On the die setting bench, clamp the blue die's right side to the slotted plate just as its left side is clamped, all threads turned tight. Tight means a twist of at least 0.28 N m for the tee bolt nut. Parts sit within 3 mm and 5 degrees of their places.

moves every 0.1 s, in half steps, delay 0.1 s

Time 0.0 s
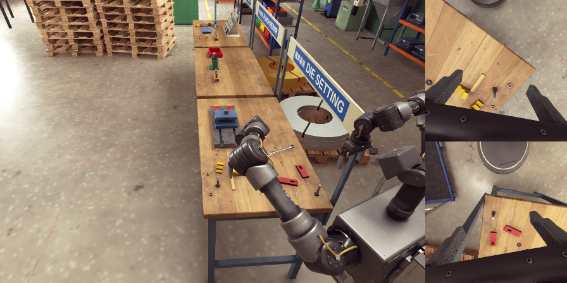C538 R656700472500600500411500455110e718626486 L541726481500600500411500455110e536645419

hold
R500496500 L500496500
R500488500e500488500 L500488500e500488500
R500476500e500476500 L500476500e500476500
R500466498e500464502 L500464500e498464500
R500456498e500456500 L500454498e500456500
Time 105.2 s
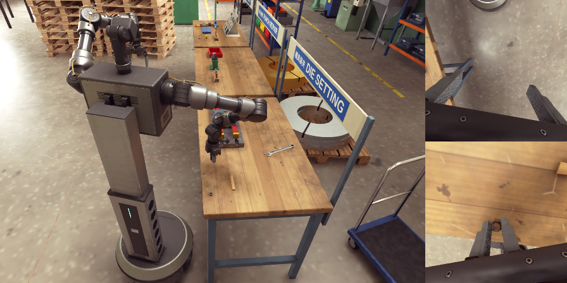C538 R508775558500600500552500415018e560674539 L381679681500600500403500523110e337598638

R542478599498398500500
R540478599500398500500e497472546
R540478597502398498500
R542478599500398498500
R542478599500396500500
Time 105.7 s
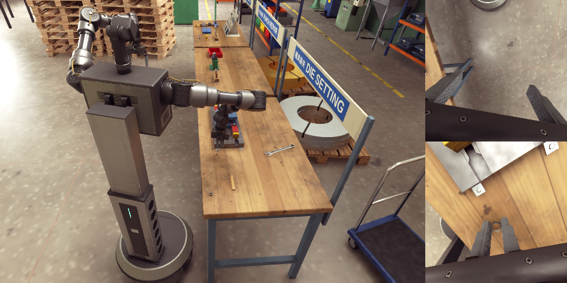C538 R519770583500600500599500489018e560668550 L381679681500600500403500523110e337598638

R540478599500398500500
R542478599500396500500
R542478597500396498500e481476560
R542478597500396500500e479472560
R540478599502398500500e475474562
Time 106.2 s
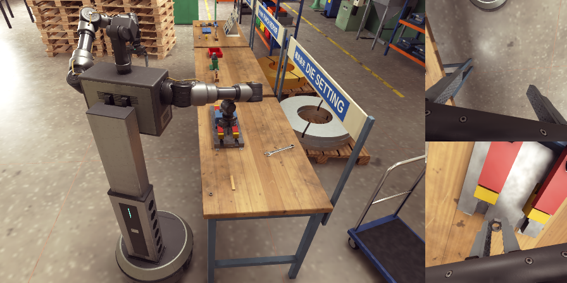C538 R530764609500600500570500572018e556663563 L381679681500600500403500523110e337598638

R540478599500396500500
R540480593500400498500
R531486573500422498500
R521494550502446500500
R515498534500462500500
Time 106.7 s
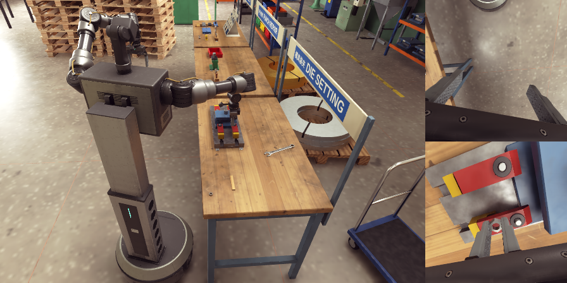C538 R539760631500600500497500600018e548657579 L381679681500600500403500523110e337598638

R513500530500466500500e473478542
R511506530500468500500e461456551
R512514528502470498500e459458553
R510516522500478498500e463480541
R504510510500488500500e482494518
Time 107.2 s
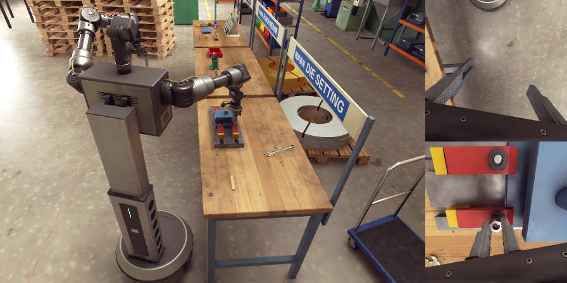C538 R542762639500600500468500595018e540651590 L381679681500600500403500523110e337598638

hold
hold
hold
R500500498
hold
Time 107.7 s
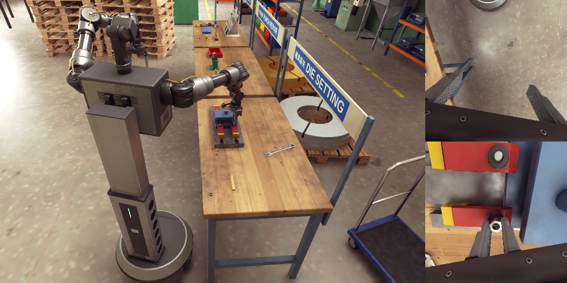C538 R543762639500600500466500594018e538650593 L381679681500600500403500523110e337598638

hold
R500502498
hold
R500500498
hold
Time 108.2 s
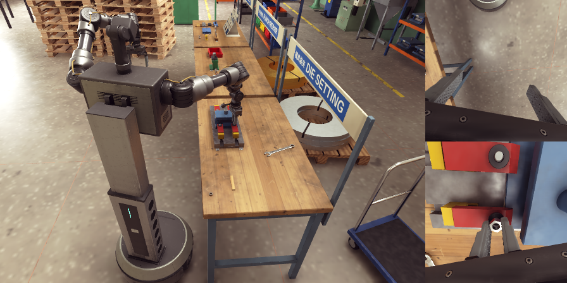C538 R543763639500600500466500594018e538650593 L381679681500600500403500523110e337598638

hold
hold
R500502502
R502506502
R502510502
R500512500
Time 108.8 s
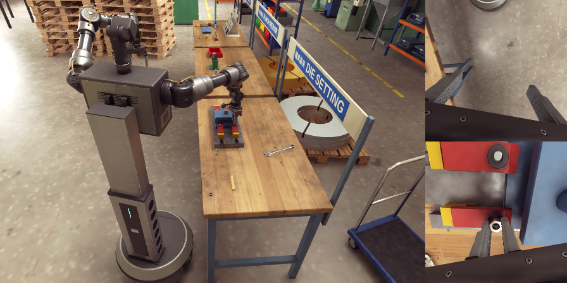C538 R543763640500600500466500594018e538651593 L381679681500600500403500523110e337598638

hold
R500500500
R500500500
hold
hold
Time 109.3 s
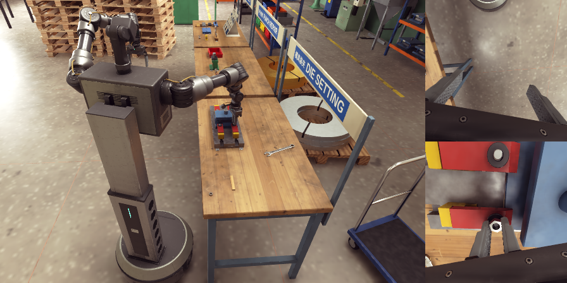C538 R543764640500600500466500594018e537652593 L381679681500600500403500523110e337598638

hold
hold
R500500500500550500500
R500500500500598500500e514530486
R500500498500622500500
R500500498500624500500
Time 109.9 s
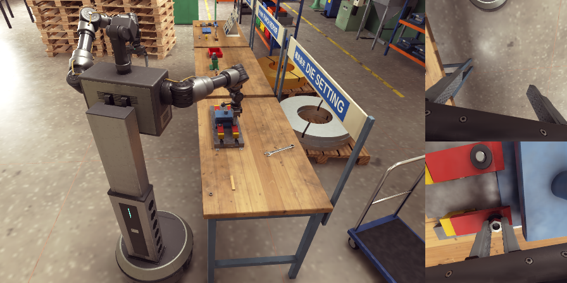C538 R543764640500600500498500600018e538654592 L381679681500600500403500523110e337598638

R500500498500624500500
R500500500500624500500
R500500500500624500500
R500500500500622500500
R500500500500622500500e502516494
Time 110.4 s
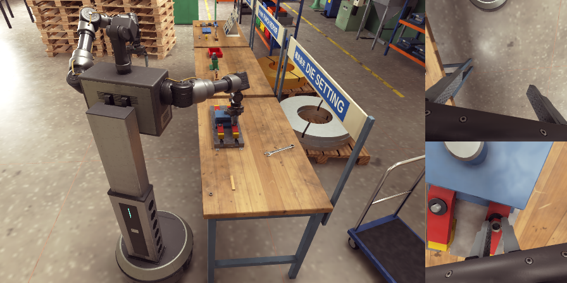C538 R543764640500600500588500547018e541661588 L381679681500600500403500523110e337598638

R500500498500624500500
R500500500500624498500
R498500500500624498500
R500500500500626498500
R500500498502626500500
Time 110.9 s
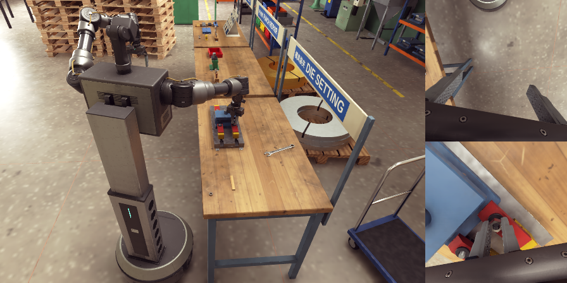C538 R543764640500600500582500443018e541666586 L381679681500600500403500523110e337598638

R500502498502624500500
R500502500500624500500
R500502500500624500500
R500502500500624500500
R500502500500624500500
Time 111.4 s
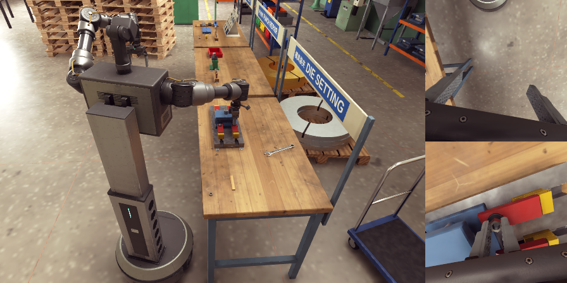C538 R543764640500600500486500401018e541672584 L381679681500600500403500523110e337598638

R500502500500624500500e496514498
R500502498500626500500
R500502498500624500500e500502500
R500502498500624500500
R500502500500624500500e498500504
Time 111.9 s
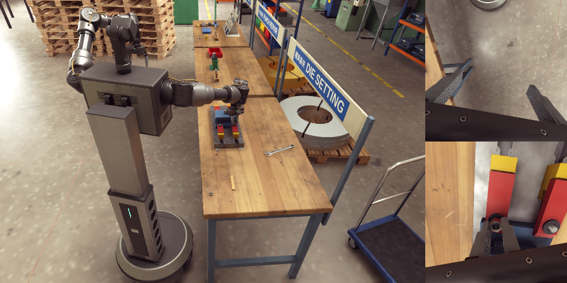C538 R543764640500600500405500468018e541675583 L381679681500600500403500523110e337598638

R500502500500624500500e498500502
R500502500500624500500e500494502
R500502498500624500500
R500502498500618500500
R500502498500576500500
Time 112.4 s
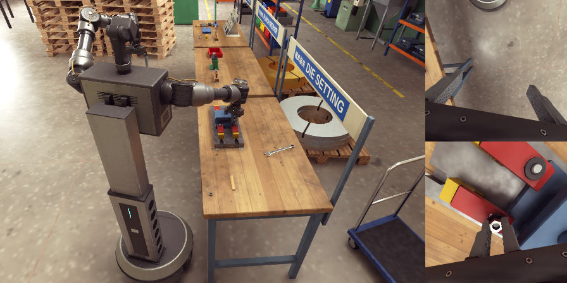C538 R543765640500600500429500570018e541675583 L381679681500600500403500523110e337598638

hold
hold
hold
R500502500498500500510
hold
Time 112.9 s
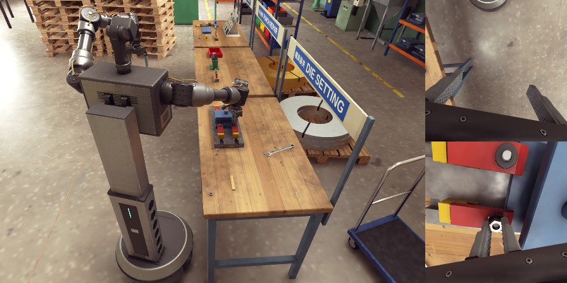C538 R543765640500600500456500590018e540677583 L381679681500600500403500523110e337598638

R500502500500500500500
hold
R498498500500474500500
R498498500500428500500
R498498500500392500500
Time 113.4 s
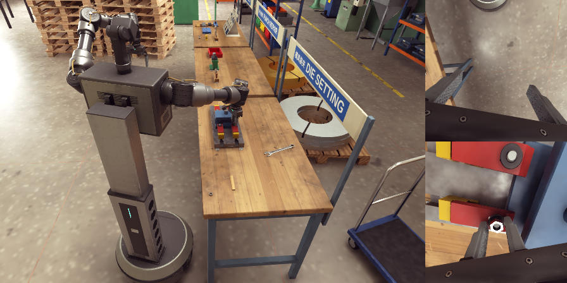C538 R543765640500600500445500584028e540677583 L381679681500600500403500523110e337598638

R500498500500378500500
R500498500500378500500
R502500500500378500500e504476506
R500500500500378500500
R500498500500376500500
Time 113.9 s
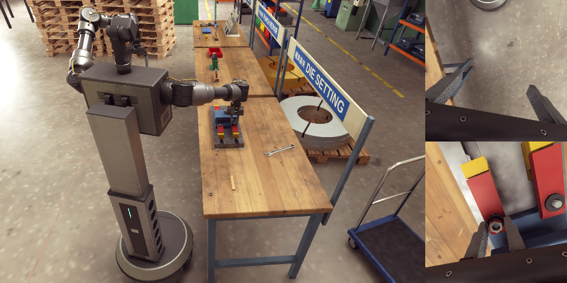C538 R543765640500600500400500493028e541673584 L381679681500600500403500523110e337598638

R500498500500376500500
R500498500500376500500
R500500500500376500500
R500500500500376500500e500474508
R500500500500378500500
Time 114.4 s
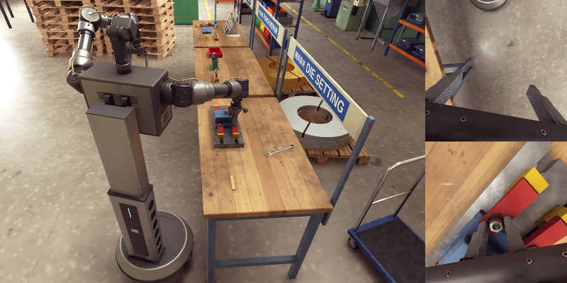C538 R543765640500600500461500408028e541668586 L381679681500600500403500523110e337598638

R498498500500378500500
R498498498500378500500
R500498500500378500500
R500500500500376500500
R500500500500378500500e494474510
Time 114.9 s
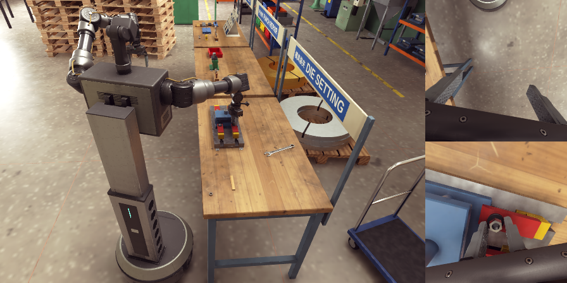C538 R543765640500600500564500423028e541662588 L381679681500600500403500523110e337598638

R500500500500378500500
R500498500500378500500e498490504
R500498500500378500500
R500500498500376500500e502502498
R500500500500376500500e500500498
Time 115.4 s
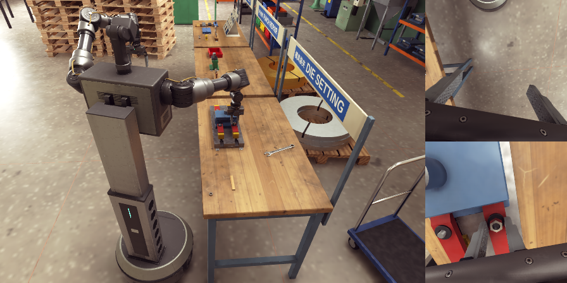C538 R543764640500600500598500520028e540658590 L381679681500600500403500523110e337598638

R500500500500376500500e502504496
R500500500500402500500
R500500498500450500500
R500500500500486500482
hold
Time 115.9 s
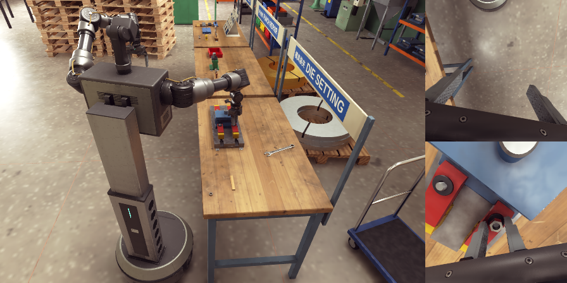C538 R543765640500600500556500583028e540658590 L381679681500600500403500523110e337598638

R500500500500500500500
hold
hold
hold
R498500500500548500500
R498500500500598500500
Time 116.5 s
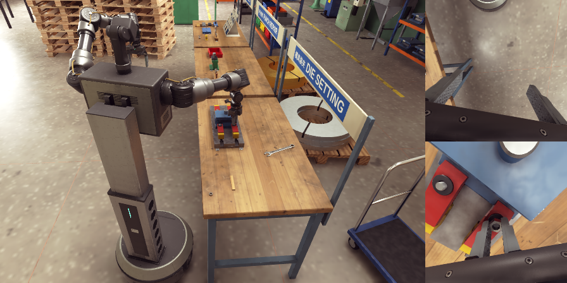C538 R543765640500600500558500582018e540658590 L381679681500600500403500523110e337598638

R500500500500622500500
R500500500502622502500
R500500498502622500500
R500500500500624500500
R500500500500624500500
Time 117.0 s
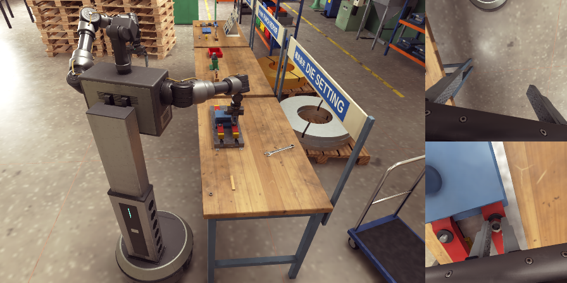C538 R543765640500600500599500490018e541663587 L381679681500600500403500523110e337598638

R500500500500624500500
R500500500500624500500
R500500500500624500500
R500500498500624500500
R500500498500622500500
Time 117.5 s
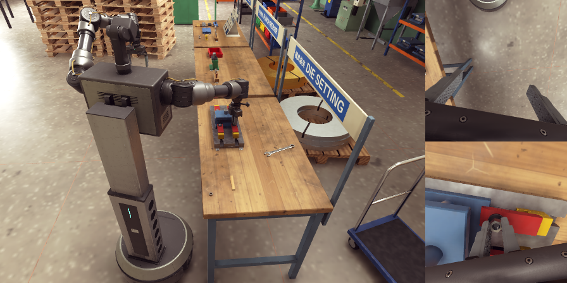C538 R543765640500600500526500403018e541670585 L381679681500600500403500523110e337598637

R500500498500622500500
R500500500500622498500
R500500500500624498500
R500498500500624500500
R500498500500624500500e498504498
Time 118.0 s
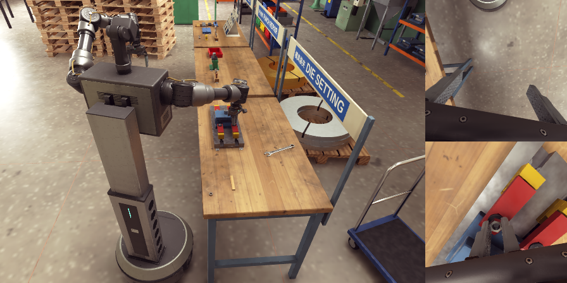C538 R543765640500600500427500432018e540676583 L381679681500600500403500523110e337598638

R500500500500624500500e500496500
R500500500500622498500e500496500
R500500500500624498500e500500496
R500498500500624500500
R500500500500622500500e500496500
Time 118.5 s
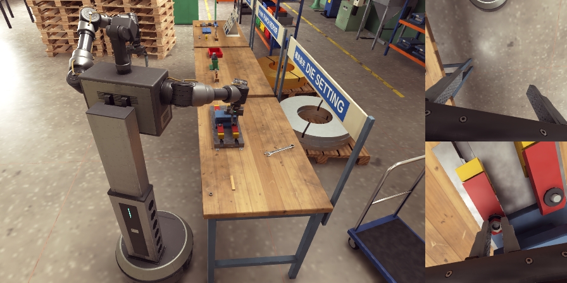C538 R543765640500600500403500524018e540675583 L381679681500600500403500523110e337598638

R500500500500624500500
R500498500500616500500
R500498498500574500500
R500500500500530498510
hold
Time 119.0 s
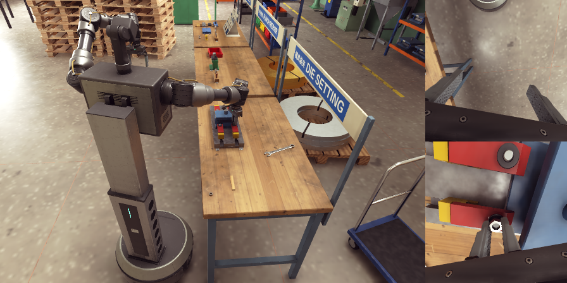C538 R543765640500600500456500590018e540677583 L381679681500600500403500523110e337598638

hold
hold
R500500500500492500500
R500498500500452502500
R498498500500406502500
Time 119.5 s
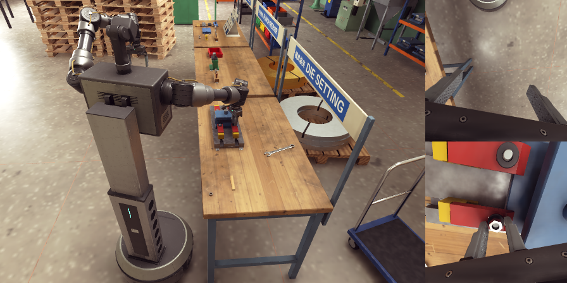C538 R543765640500600500452501588028e540677583 L381679681500600500403500523110e337598638

R500498500500382500500
R500500500500376500500e504478504
R500500498500376500500
R500498500500378500500
R500500500500376500500
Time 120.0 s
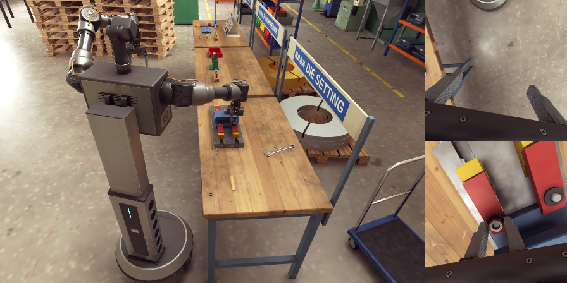C538 R543765640500600500400500503028e541673584 L381679681500600500403500523110e337598638

R500500500500376500500
R500500500500378500500e502474506
R500498500500378500500
R500498500500378500500
R498500500500376500500
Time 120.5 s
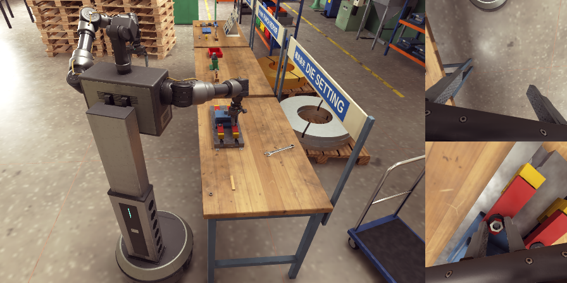C538 R543765640500600500461500408028e541666586 L381679681500600500403500523110e337598638

R498500498500376500500
R500498500500378500500
R500500500500378500500
R500500500500378500500e494470516
R500500500500376500500
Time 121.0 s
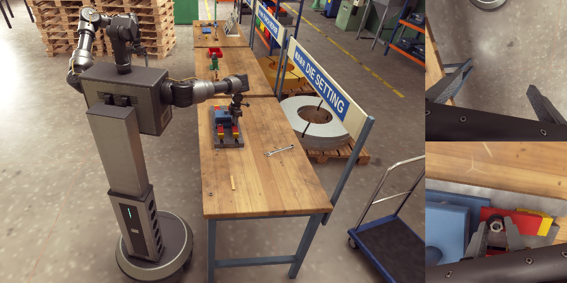C538 R543765640500600500555500416028e541663588 L381679681500600500403500523110e337598638

R500498500500378500500
R498500498500378500500e500494502
R500498500500376500500e502502496
R500500498500378500500
R502500500500378500500e498496500
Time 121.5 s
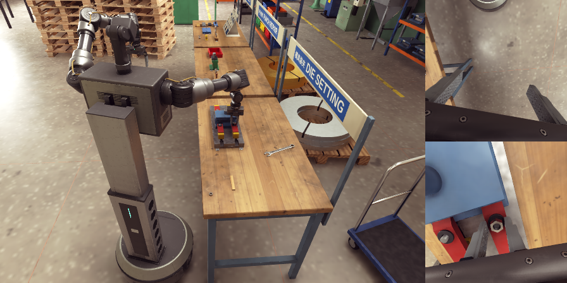C538 R543765640500600500600500510028e540658590 L381679681500600500403500523110e337598638

R500500500500376500500e500502498
R498500500500384500500e502506496
R500500500500426500500
R500498500500470500482
hold
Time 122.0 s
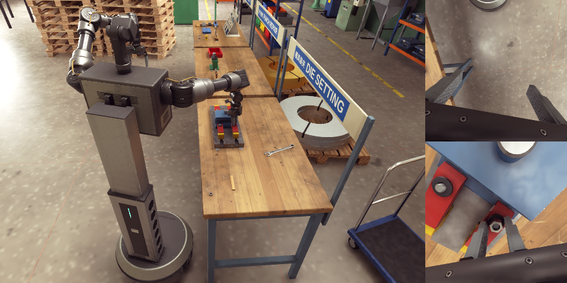C538 R543765640500600500556500583028e540658590 L381679681500600500403500523110e337598638

hold
hold
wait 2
R500500500500548500500
R500500498500596500500
R500500498500620500500
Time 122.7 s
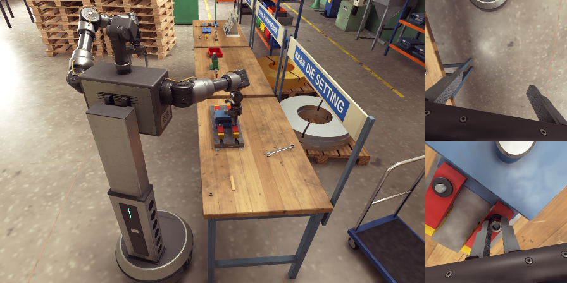C538 R543765640500600500572500569018e540660589 L381679681500600500403500523110e337598638

R500500498500624500500
R500500500500624500500
R500500500500624500500
R500500500500624500500
R498500500502622500500
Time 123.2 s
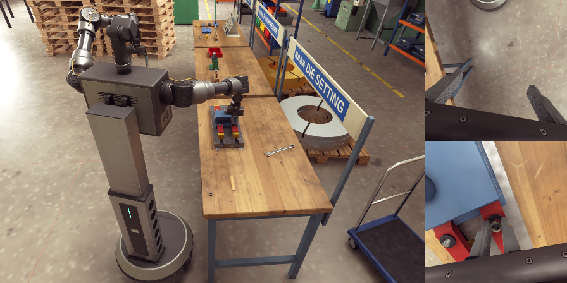C538 R543765639500600500598500478018e541665587 L381679681500600500403500523110e337598638

R498500500502624500500
R500500500500622500500
R500500500500622502500
R500500500500624500500
R498500500500624500500e498514494
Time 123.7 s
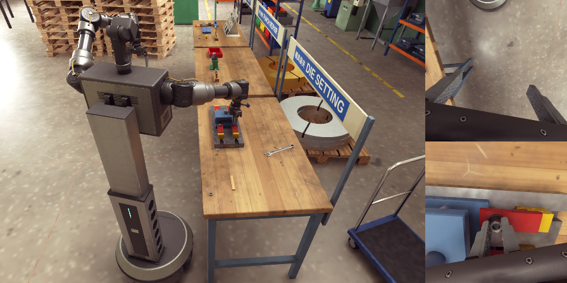C538 R543765640500600500526500404018e541671585 L381679681500600500403500523110e337598638

R498500500500624500500
R500500500500622500500
R500500500500624500500
R500500498500622500500e500508496
R500500500500622500500
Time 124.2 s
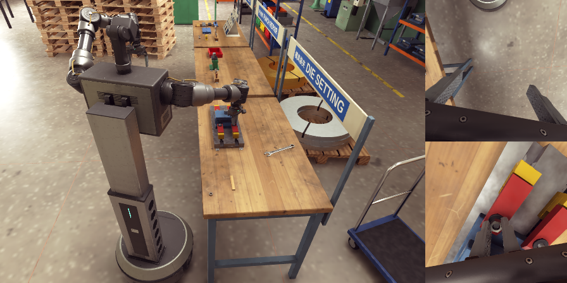C538 R543765640500600500426500433018e540675584 L381679681500600500403500523110e337598638

R500500500500622498500e500498496
R500500500500624498500
R500500500500622498500e500498498
R500500498500622500500e502496500
R502500498500624500500
